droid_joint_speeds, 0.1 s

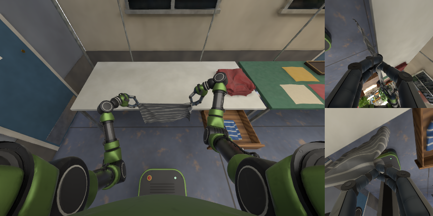R joints 14 32 83 58 -112 127, 598 -232 951, -23 26 -94, -36 -92 -17, 0, tips 0 -9 144, 12 2 146, -12 1 145. L joints 16 5 111 55 -62 157, 597 189 951, 34 -57 -75, 86 -14 49, 0, tips 0 4 145, 12 -1 146, -12 -3 148. Torso joints 598. Base. Head 0 55. Camera 106 0 1593, 57 0 -82, 0 -100 0

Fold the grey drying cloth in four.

[-0.05, 0.03, -0.21, -0.16, 0.05, -0.23, 1.00, 0.000, 0.000, 0.000, 0.000, 0.000, 0.000, 0.000, 0.000, 0.000, -0.02, 0.04, -0.21, 0.00, 0.06, -0.08, 1.00, 0.000, 0.000, 0.000, 0.000, 0.000, 0.000, 0.000, 0.000, 0.000, 0.000, 0.000, 0.000, 0.00, 0.00, 0.00]
